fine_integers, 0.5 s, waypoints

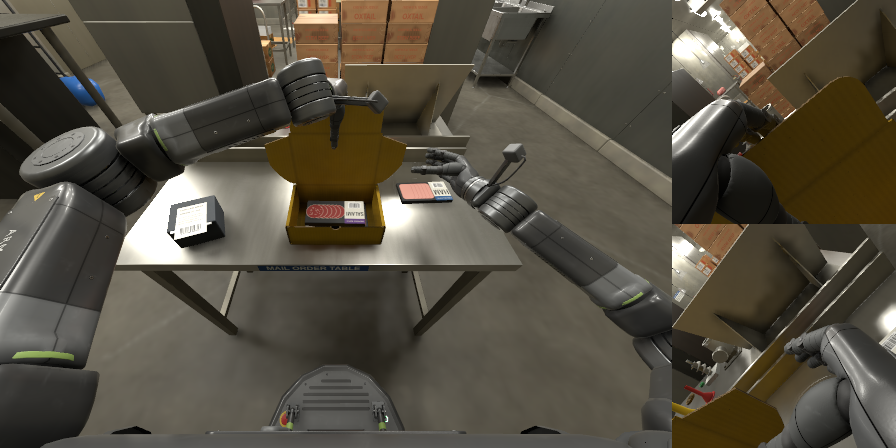R 593 -229 191, 56 82 -14, 81 -57 -11, 96, tips 15 -12 123, 21 106 124, 4 106 125, -12 107 122, -27 102 103. L 625 -8 276, 46 -8 -88, -87 16 -47, 96, tips 15 12 123, 21 -106 124, 4 -106 125, -13 -107 122, -28 -104 102. Base. Head 0 47. Camera 97 -2 527, 64 0 -76, 0 -100 0
59273,-22887,19056,-17822,-8168,-14627,9600,1482,-1244,12290,2127,10594,12414,401,10637,12534,-1242,10670,12162,-2732,10246,10324,62528,-765,27637,-17832,21315,-5276,9600,1473,1214,12270,2131,-10587,12417,411,-10635,12535,-1271,-10718,12195,-2808,-10444,10203,0,0,0,-6,8191

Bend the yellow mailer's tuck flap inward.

62504,-22564,18836,-17342,-7413,-15120,9600,1491,-1266,12311,2122,10619,12403,405,10654,12532,-1233,10645,12158,-2773,10399,10249,62510,-754,27643,-17831,21317,-5275,9546,1478,1207,12272,2126,-10605,12420,416,-10650,12534,-1267,-10715,12198,-2798,-10483,10257,-11,-11,-2,9,8168
